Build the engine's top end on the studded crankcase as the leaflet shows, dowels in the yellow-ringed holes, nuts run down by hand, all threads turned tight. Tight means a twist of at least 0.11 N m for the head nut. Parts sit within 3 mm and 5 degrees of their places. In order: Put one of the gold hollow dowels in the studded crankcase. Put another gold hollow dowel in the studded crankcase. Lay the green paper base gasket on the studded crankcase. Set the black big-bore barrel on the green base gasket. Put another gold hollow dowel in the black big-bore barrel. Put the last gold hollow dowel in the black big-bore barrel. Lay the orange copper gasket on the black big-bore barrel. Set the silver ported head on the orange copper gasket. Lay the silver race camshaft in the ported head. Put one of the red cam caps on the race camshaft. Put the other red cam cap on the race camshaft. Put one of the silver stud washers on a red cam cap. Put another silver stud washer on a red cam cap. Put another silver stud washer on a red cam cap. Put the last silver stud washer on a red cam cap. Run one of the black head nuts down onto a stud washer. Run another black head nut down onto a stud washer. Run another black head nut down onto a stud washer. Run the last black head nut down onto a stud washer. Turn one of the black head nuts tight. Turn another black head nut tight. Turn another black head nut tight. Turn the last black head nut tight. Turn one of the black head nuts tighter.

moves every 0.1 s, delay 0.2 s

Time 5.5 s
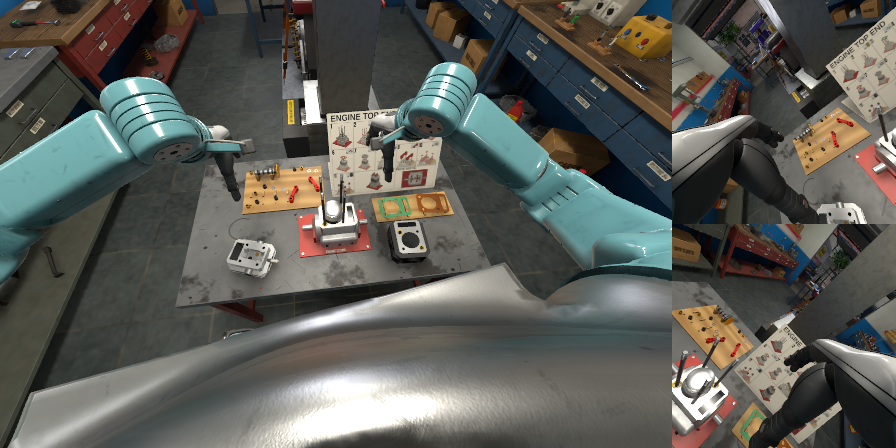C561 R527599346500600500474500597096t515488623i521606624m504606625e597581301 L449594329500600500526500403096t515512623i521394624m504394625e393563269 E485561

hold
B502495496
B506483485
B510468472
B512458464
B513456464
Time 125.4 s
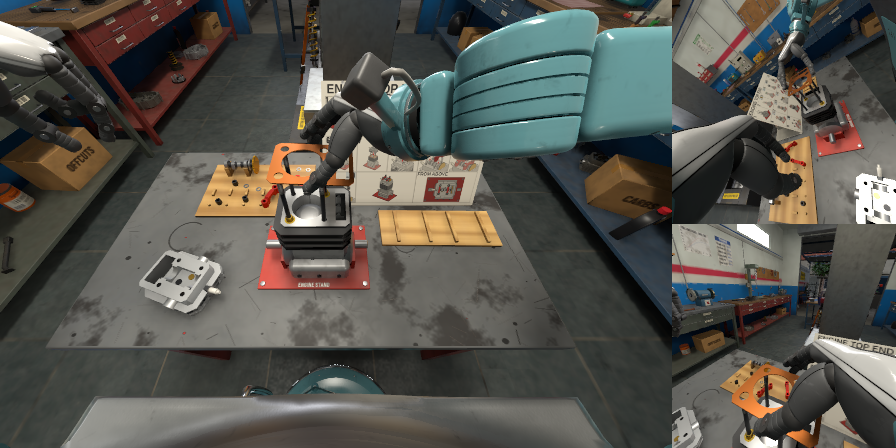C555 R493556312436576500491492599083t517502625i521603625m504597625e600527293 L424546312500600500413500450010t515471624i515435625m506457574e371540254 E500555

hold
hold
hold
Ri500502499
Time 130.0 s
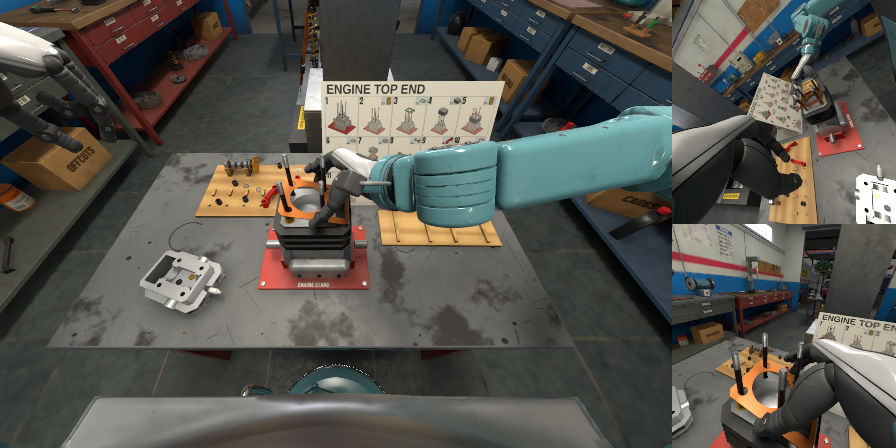C555 R493576312438578500490492599088t518501625i526611622m504597625e599539295 L424547312500600500413500450010t515471624i515435625m506457574e371540254 E500555

hold
R499501498501499504500
R500501498501500508500
R501501498501500510500i499502499
R501501498500499511500e512516492
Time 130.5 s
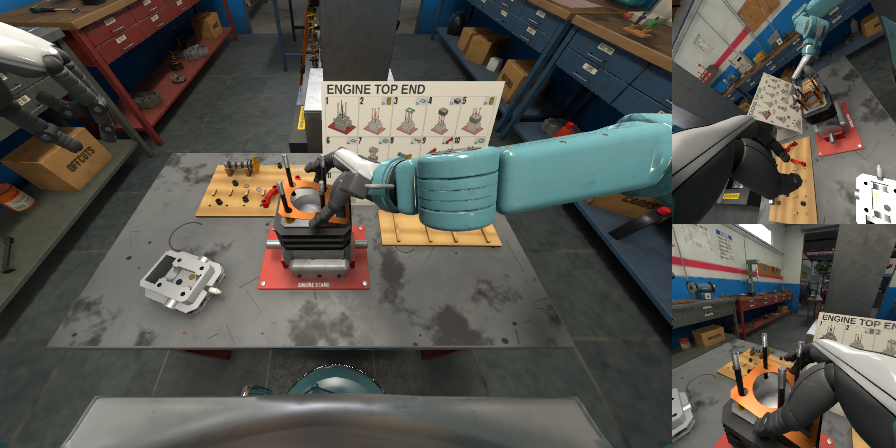C555 R494576312434576500490492599088t517502625i526612622m504597625e600541294 L424547312500600500413500450010t515471624i515435625m506457574e371540254 E500555

R501501499500500511500i497503499
R501500500500500510500
R501500500i499502499
Ri501502499
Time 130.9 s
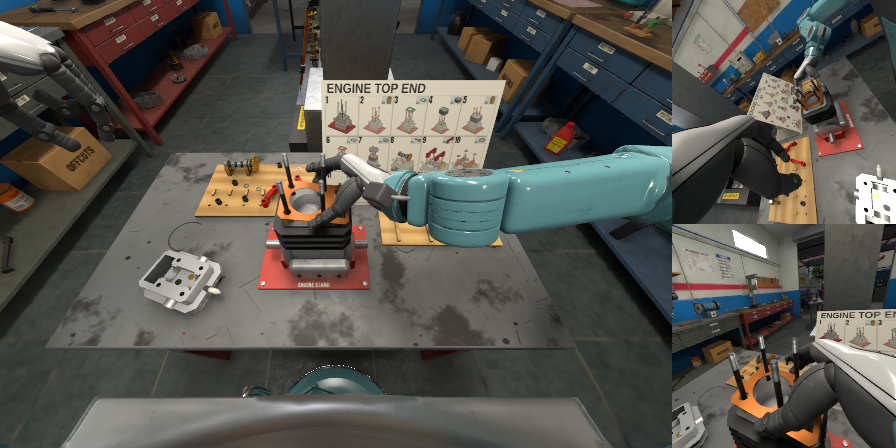C555 R493576311423564500491490599089t517502625i524613621m504597625e605548291 L424546312500600500413500450010t515471624i515435625m506457574e371540254 E500555

Ri502503498
hold
hold
hold
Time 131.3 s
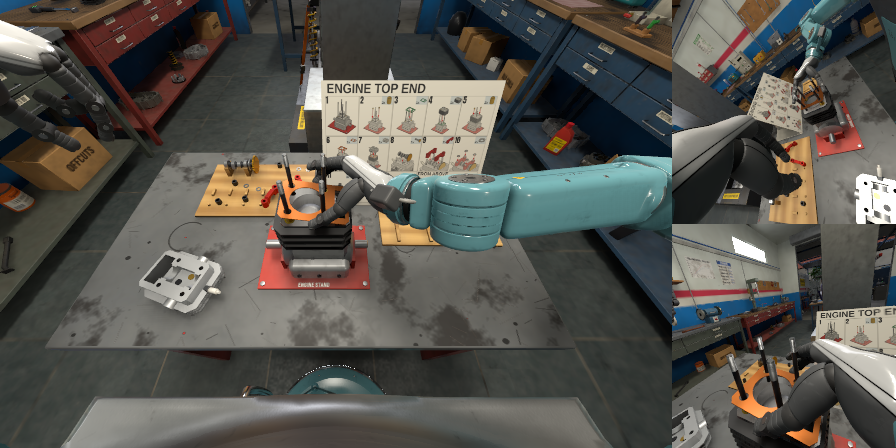C555 R494576311422562499491490599090t517502625i525616619m504597625e606550289 L424546312500600500413500450010t515471624i515435625m506457574e371540254 E500555

R501500501
hold
R501501500
R500502500
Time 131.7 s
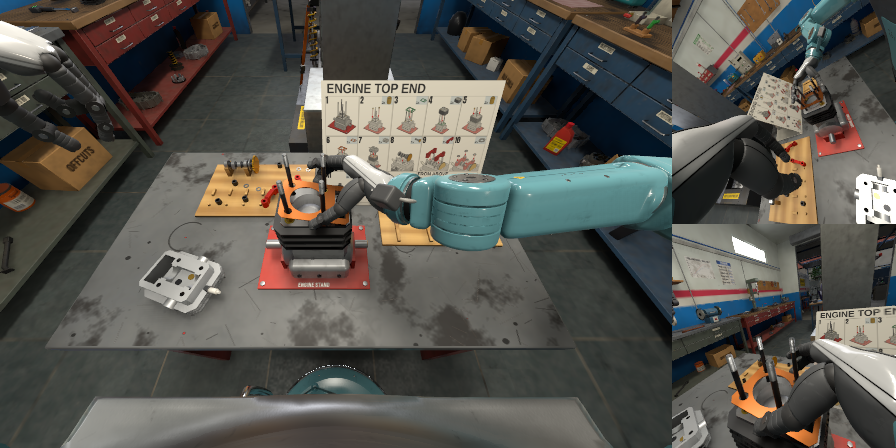C555 R494576312422562499491490599091t517502625i525617619m504597625e606550289 L424546312500600500413500450010t515471624i515435625m506457574e371540254 E500555

R499503500500500498500
R499503500500500496500
R500502500500500495500
R500500500501500494500
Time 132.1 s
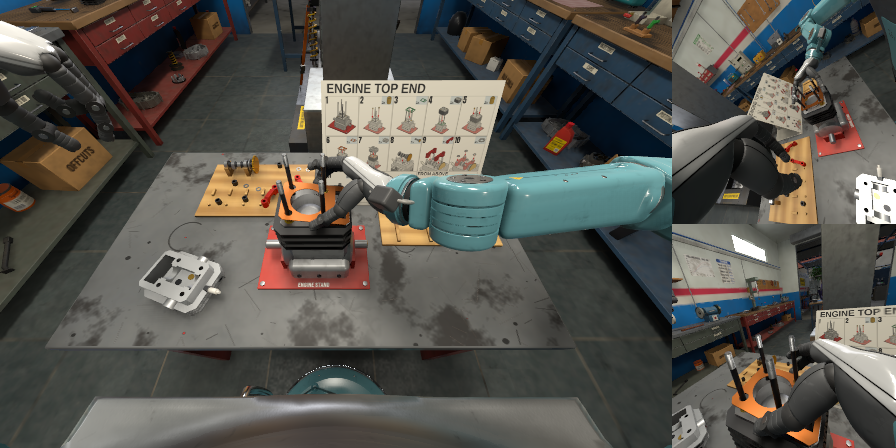C555 R494577311423564499491490599091t517502625i525617619m504598625e606550290 L424546312500600500413500450010t515471624i515435625m506457574e371540254 E500555

R499500499500500494500
hold
R500500500500500499500
hold
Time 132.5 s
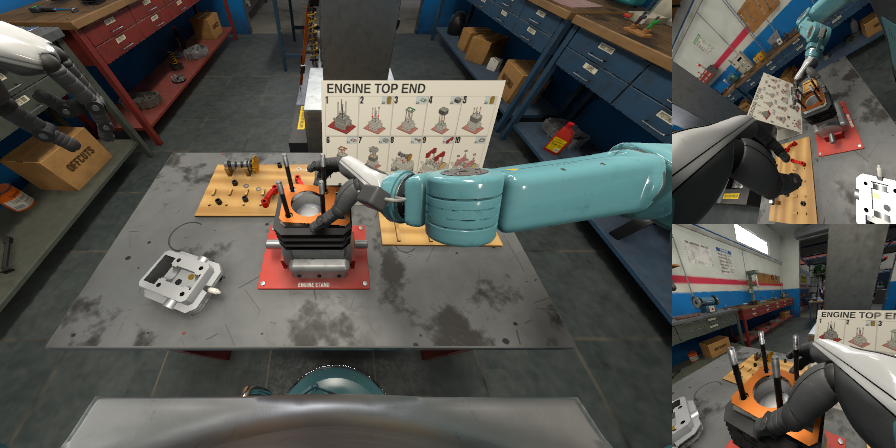C555 R494577311428570500490491599091t517502625i525617619m504598625e604547291 L424546312500600500413500450010t515471624i515435625m506457574e371540254 E500555

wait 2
Rt500504500i500503498m500497500
Rt499500500i499500500m500499500
Rt500499500i500501500m500501500
Rt500498500i500501500m500502500
Rt500498500m500502500
Rt500496500m500504500
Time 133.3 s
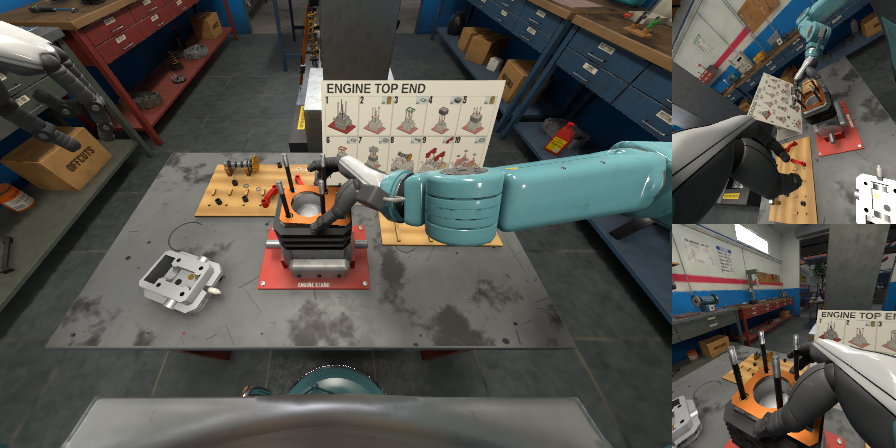C555 R494577311428570500490491599094t517500625i525619618m504599625e603547292 L424546312500600500413500450010t515471624i515435625m506457574e371540254 E500555

Rt499491499i498495503m500507501
Rt499491499i497491505
Rt499493498i497489505
Ri498491504
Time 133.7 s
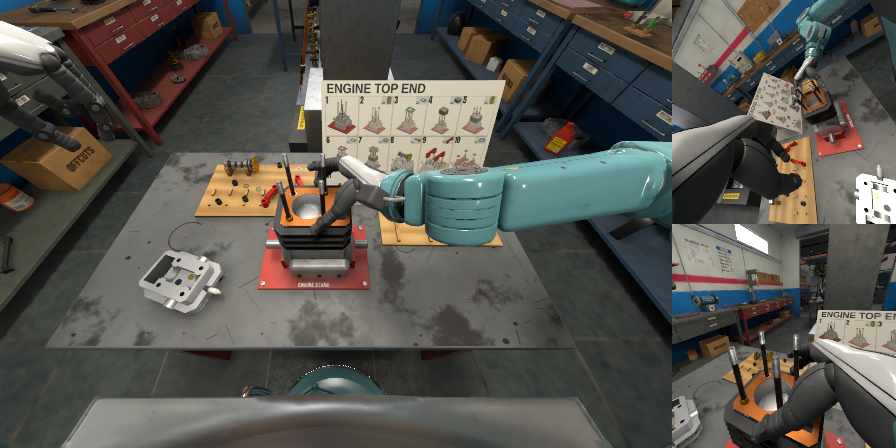C555 R494577311428570500490491599096t516494625i524618619m504604625e603547292 L424546312500600500413500450010t515471624i515435625m506457574e371540254 E500555

Rt500498500i499495502
Ri499498501
hold
Ri500498501
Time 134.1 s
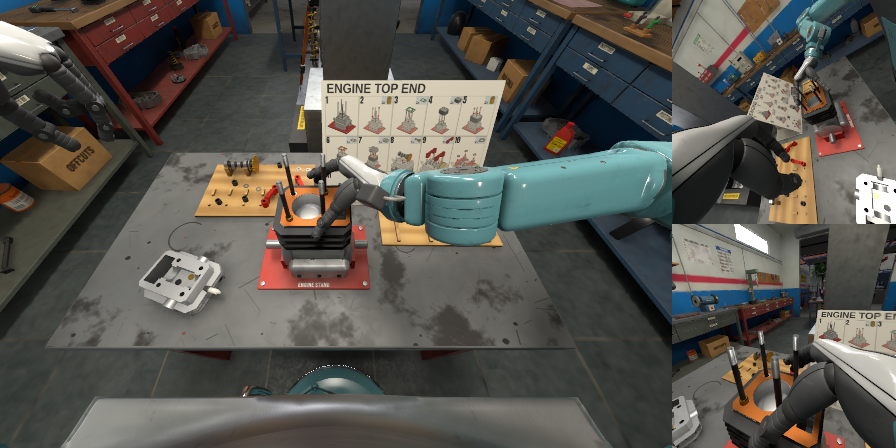C555 R494577311428570500490491599096t516489623i521607624m504606626e604547292 L424546312500600500413500450010t515471624i515435625m506457574e371540254 E500555

hold
Ri500498501
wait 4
Lt500501501i500498501
Ri501500500 Lt500509502i500488502m500499509
Lt499524502i502475502m498487534
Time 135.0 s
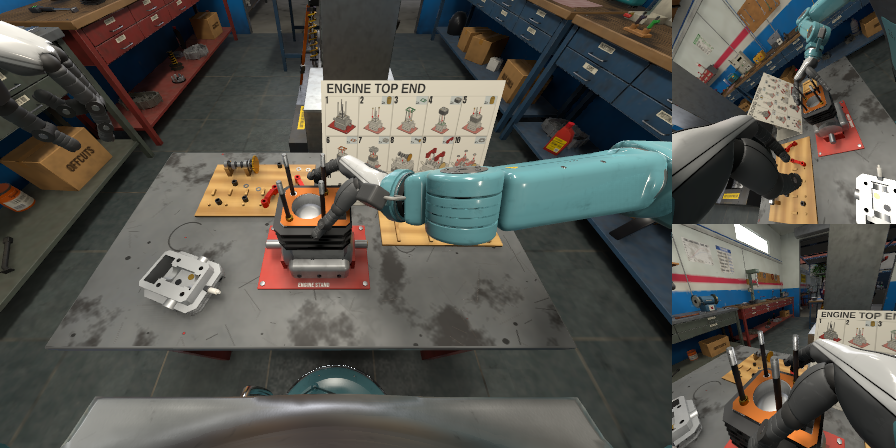C555 R494577312428570500490491599096t516488623i521605624m504606626e604547291 L424546312500600500413500450010t515471624i515435625m506457574e371540254 E500555

Lt500534499i504467499m497456548
Lt500532496i503472497m497442540
Lt501521496i505482497m500455520
Lm501475502
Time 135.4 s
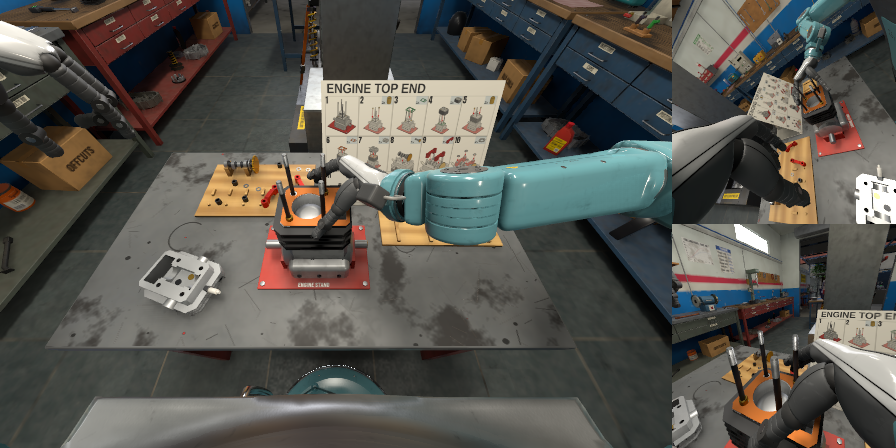C555 R494577312428570499490491599096t516488623i521605624m504606626e604546291 L424546312500600500413500450062t515497626i517406627m504435616e371540254 E500555

Lm501488499
Lm500492499
hold
Ri500501500
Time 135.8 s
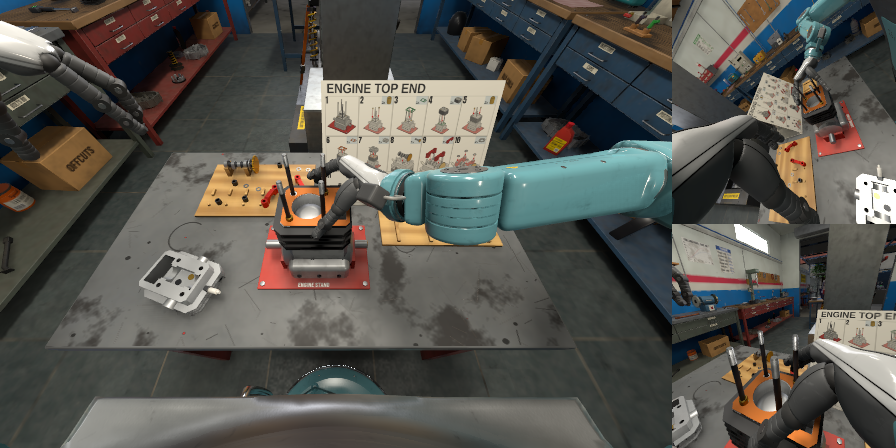C555 R494577312428570499490491599096t516488623i521605624m504606626e604546291 L424546312500600500413500450096t515512623i521396625m504396625e371540254 E500555

hold
hold
hold
hold
hold
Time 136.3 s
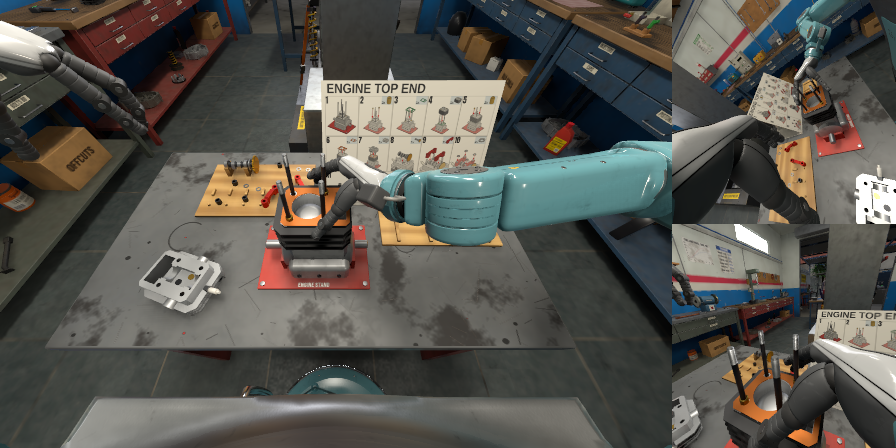C555 R494577311428570500490491599096t516488623i521606624m504606626e604547292 L424546312500600500413500450096t515512623i521396625m504394625e371540254 E500555

hold
Ri500499500
hold
R500499501 L500501499500501500500
R500494502 L499507498500508500500
R500486503e500486501 L499513497500515500500
R500476503e500478500 L499516496500518500500
R500466502e500473499 L499517495500519500500
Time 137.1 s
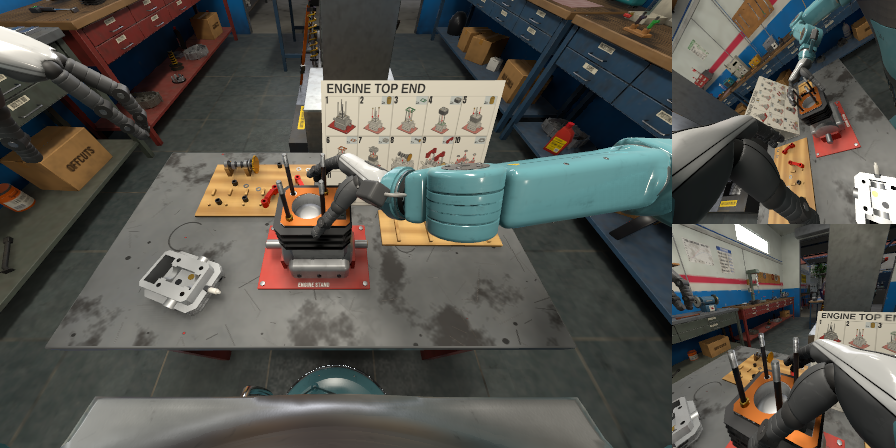C555 R494574312428570500490491599096t516488623i521605624m504606626e603544292 L423549311500600500408500460096t515512623i521396625m504394625e371541254 E500555

R500457501e500468498 L498517495500519500500
R502454500500499499500 L498517495500519500500
R512464500500495495500 L499516495500519500500
R523479500501490491500 L499516495500519500500
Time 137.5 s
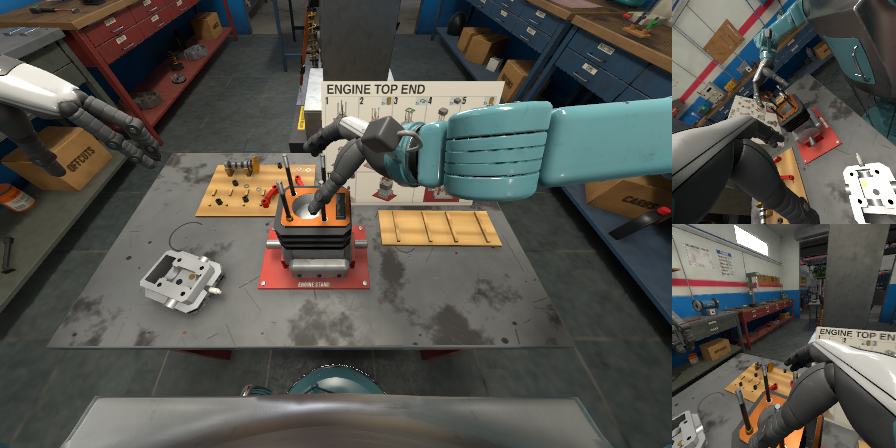C555 R494560313428570500490491599096t516488623i521605624m504606626e604535292 L423556309500600500401500484096t516512623i521396625m504394625e371543254 E500555

R529489501501487489500 L499516495500518500500
R531493501502486489500 L499516496500518501500
R531495501502486488500 L499516496499519501500
R531496501503486488500 L499516495499519500500
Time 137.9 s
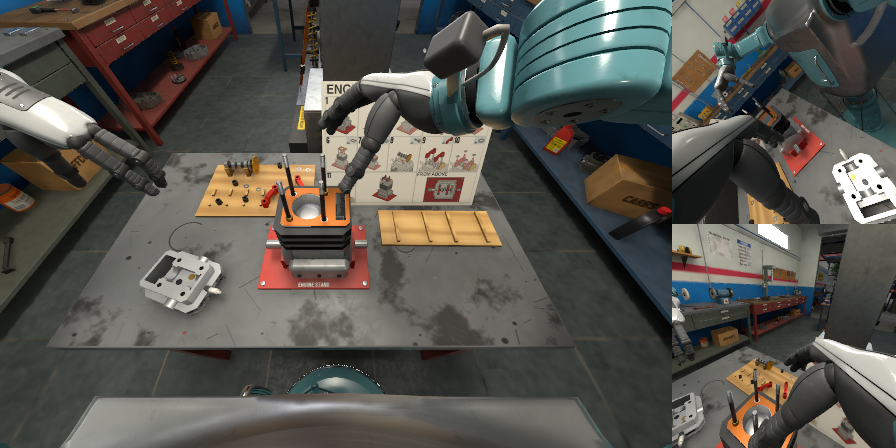C555 R504552313439579491475492596096t516488623i521605624m504606626e611525284 L422563307500600501401500513096t516512623i521396625m504394625e372546256 E500555

R531496500503486488500 L499517495500519500500
R531496499504486488500 L498516495500518500500
R531496500505486489500 L499516496500518500500
R531496500505486489500 L499516496500519500500e504504507
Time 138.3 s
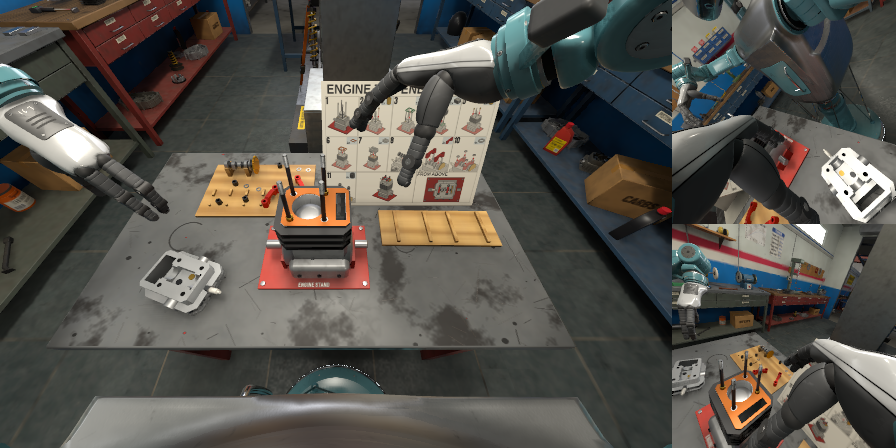C555 R520550312459590483452494587096t516488623i521605624m504606626e620525275 L422571305500600500410500543096t516512623i521396625m504394625e374550260 E500555

R531496499505486489500 L499517495500519501500
R531496499506486489500e508499488 L498516495500519501500e503502506
R531497500507486489500e508499488 L498516495500519500500e502498505
R531496499508486490500 L499516496500518500500e502495505
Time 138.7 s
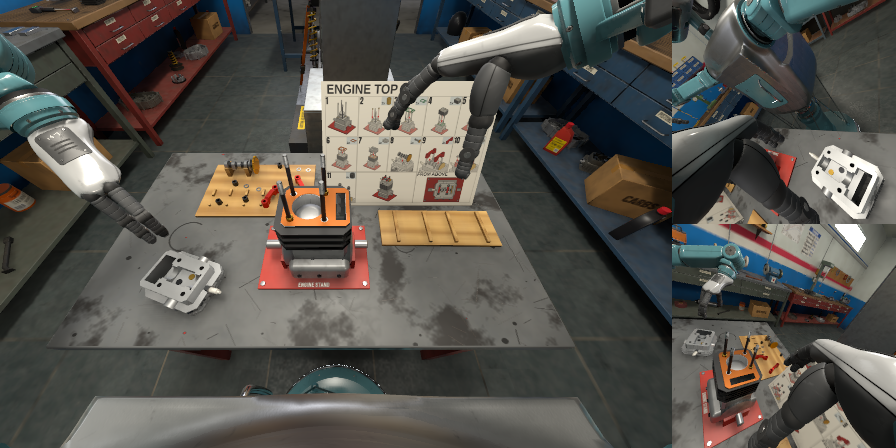C555 R535548312477596485434496575096t516488623i521605624m504606626e624525270 L421578303500600500426500567096t516512623i521396625m504394625e376551263 E500555

R531496498508486491500 L499516496500518500500e502494505
R531497499508486491500 L499516495500519500500e502494505
R529497499508487491500 L499516495500519500500e502496505
R526497499507489492500 L499516495500519500500e502497504
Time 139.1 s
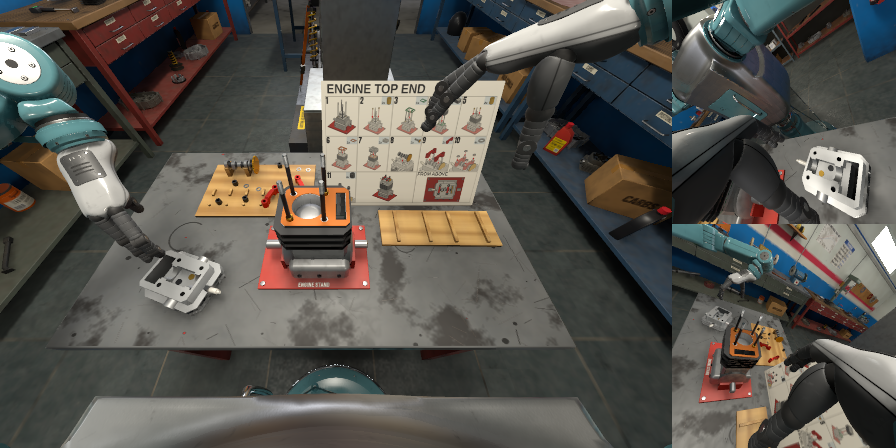C555 R549547312492599493419498559096t516488623i521605624m504606626e627526264 L421585301500600500448500585096t516512623i521396625m504394625e377549265 E500555

R516498499504493496500 L499516495500518500500e503496505
L499516496500518501500e503494506
R500500500500500499500 L498517496500519501500e502493505
L498516496500519500500e503493506
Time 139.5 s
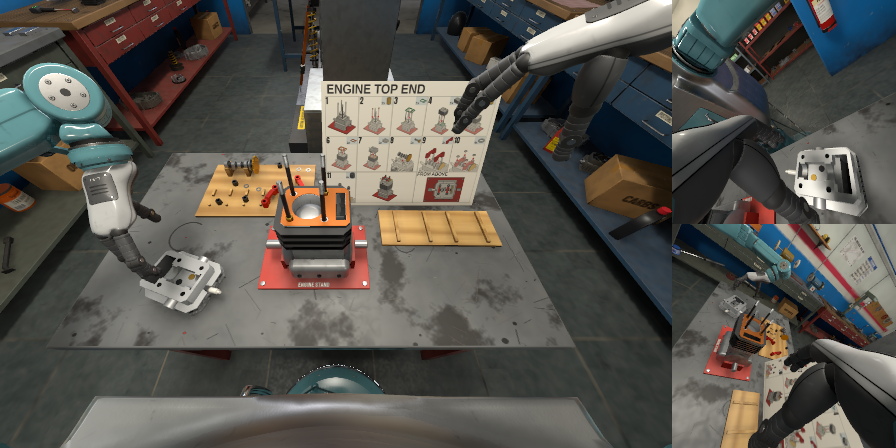C555 R556546312499600500413499550096t516488623i521605624m504606626e629527261 L420592299500600500474500596096t516512623i521396625m504394625e378547267 E500555

R500500500 L499515495500519500500e502493504
L499516495500518500500e503493505
L499517495500518500500e503496505
L499516495500519500500e503499505
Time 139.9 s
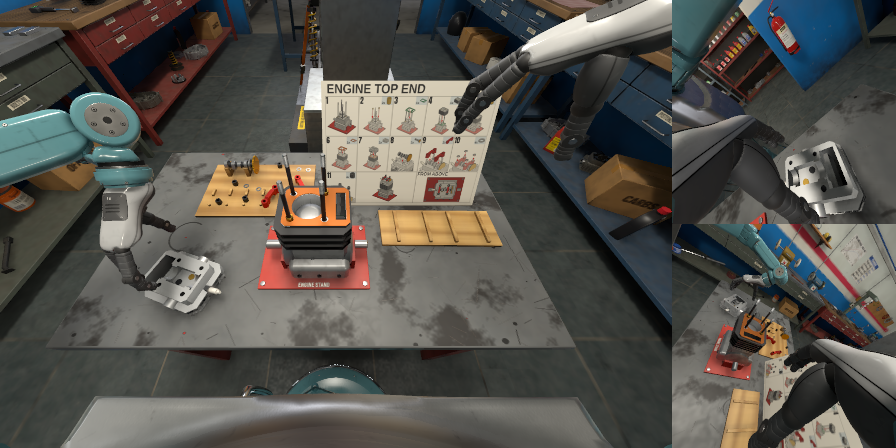C555 R556546312500600500413500550096t516488623i521605624m504606626e629527261 L420599297500600500499500600096t516512623i521396625m504394625e379545269 E500555

L499516495500519500500e503498505
L499515496500517500500
L499509498500511500500
hold
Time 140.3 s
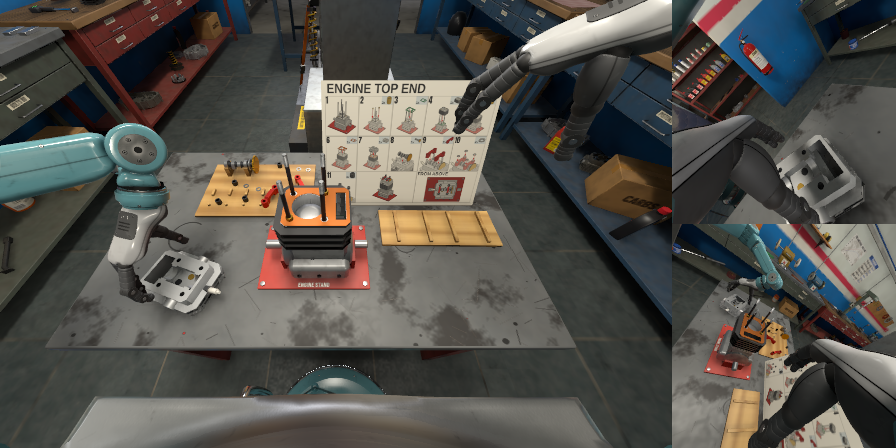C555 R556546312500600500413500550096t516488623i521605624m504606626e629527261 L419606295500600500526500596096t516512623i521396625m504394625e380544271 E500555

hold
hold
hold
hold
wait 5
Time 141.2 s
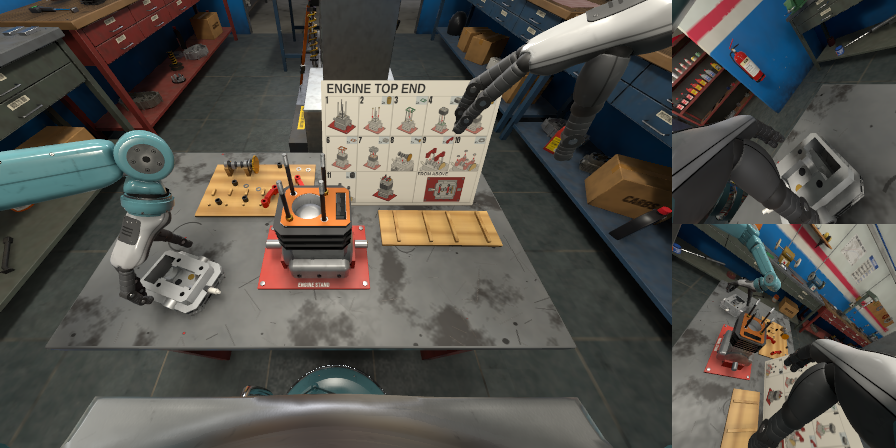C555 R556546312500600500413500550096t516488623i521605624m504606626e629527261 L419607294500600500533501595096t516512623i521396625m504394625e381544272 E500555

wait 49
L500502500
L500509500501499500500
L500517500
L499520499
L500517500
L500510500
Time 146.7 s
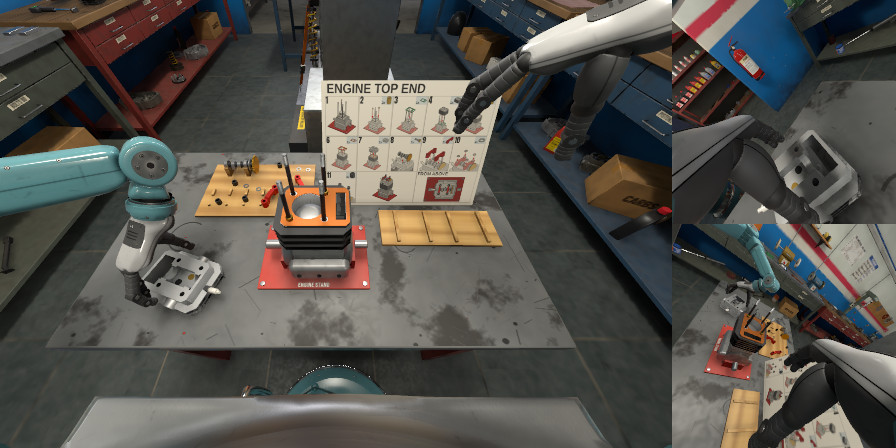C555 R556546312500600500413500550096t516488623i521605624m504606626e629527261 L419612294500600500532500595096t516512623i521396625m504394625e381547272 E500555

hold
hold
hold
hold
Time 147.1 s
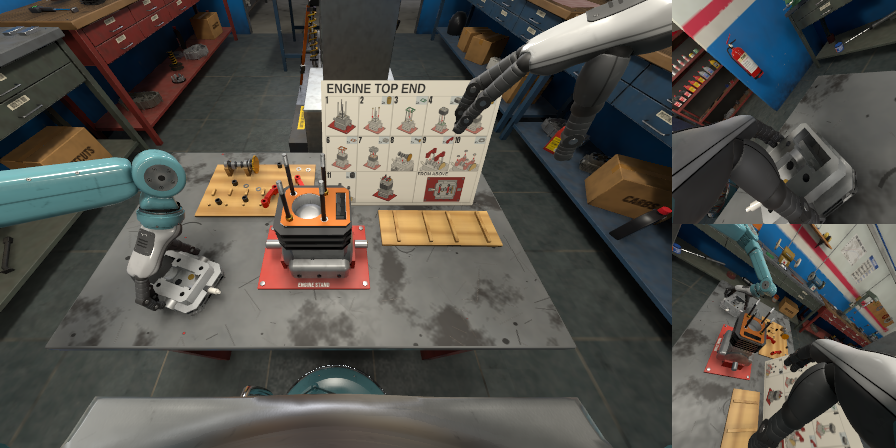C555 R556546312500600500413500550096t516488623i521605624m504606626e629527261 L419616294500600500532500595096t516512623i521396625m504394625e381548272 E500555

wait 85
Lt500498501i500501500m500501500
Lt500490501i500505500m500506500
hold
Lt500492501i500500499m500506501
Lt500494500i500495498m500506500
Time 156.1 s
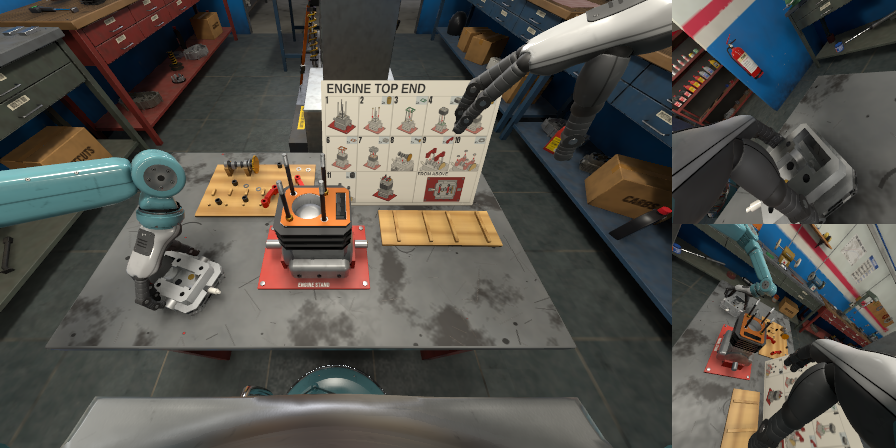C555 R556546312500600500413500550096t516488623i521605624m504606626e629527261 L419616294500600500532500595093t515507624i521401626m504397625e381548272 E500555

Lt500499500m500505500
Lm500504500
Lm500505500
Lt500489501i500501500m500503500
